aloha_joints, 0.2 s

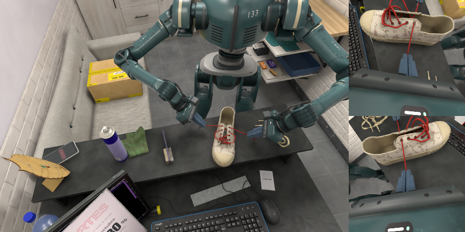R joints 53 51 -64 113 -93 59 -31, 426 -86 50, 9 64 -76, 99 -13 0, 1. L joints 56 46 -63 99 -80 69 -55, 451 107 47, -7 -64 -77, -99 10 0, 0. Torso joints 486. Base. Camera 951 -30 785, -59 -19 -79, -20 98 -9
[0.985, 0.811, -1.108, 1.720, -1.403, 1.208, -0.954, 0.00, 0.922, 0.883, -1.117, 1.964, -1.620, 1.026, -0.548, 0.01, 0.486, 0.000, 0.000, 0.000]

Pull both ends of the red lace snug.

[0.976, 0.851, -1.090, 1.700, -1.370, 1.229, -1.012, 0.00, 0.903, 0.945, -1.097, 1.974, -1.573, 1.025, -0.606, 0.00, 0.486, 0.000, 0.000, 0.000]
